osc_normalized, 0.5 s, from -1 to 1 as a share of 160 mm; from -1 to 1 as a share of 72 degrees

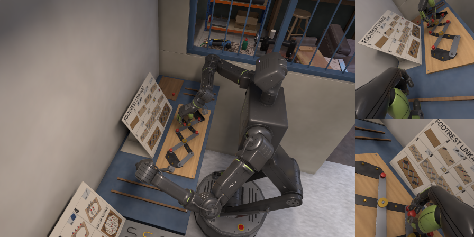R 397 -56 897, -1 0 -100, 95 30 -1, 10, tips 15 33 124, 24 58 125, 5 59 125, -10 42 56, -22 42 51. L 490 339 920, -1 0 -100, -38 93 0, 18, tips 17 -24 106, 17 -70 108, 6 -43 74, -10 -40 66, -21 -39 60. Base. Camera 270 936 1950, 12 -69 -71, -98 -21 4

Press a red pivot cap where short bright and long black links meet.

[-0.322, 0.662, -0.005, 0.000, 0.000, 0.000, 1.00, -0.006, -0.004, 0.005, 0.000, 0.000, 0.000, 0.000, 0.000, 0.000, 0.003, 0.009, -0.004, 0.000, 0.000, 0.000, 0.000, 0.004, -0.001, 0.000, 0.000, 0.000, 0.63, 0.000, 0.000, 0.000, 0.000, 0.000, 0.000, 0.000, 0.000, 0.000, 0.000, 0.000, 0.000, 0.000, 0.000, 0.000, 0.000, 0.000, 0.000]
